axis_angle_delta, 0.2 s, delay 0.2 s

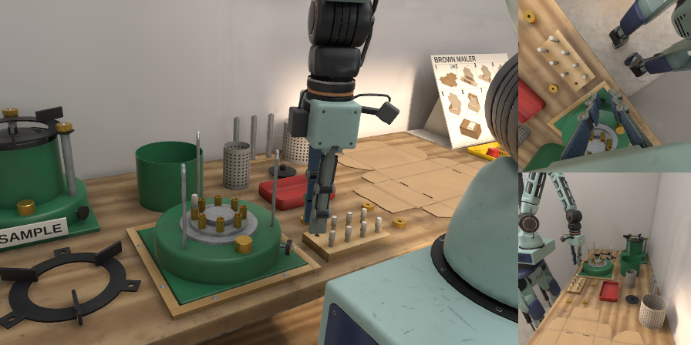R 318 -3 101, 0 0 -100, -93 37 0, 22. Base. Camera -112 361 398, 79 -48 -39, -50 -87 5

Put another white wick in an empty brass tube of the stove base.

position: 1.7 -5.5 -1.6; rotation: -0.01 0.01 1.00 28.5
base: 0.0 0.0 0.0
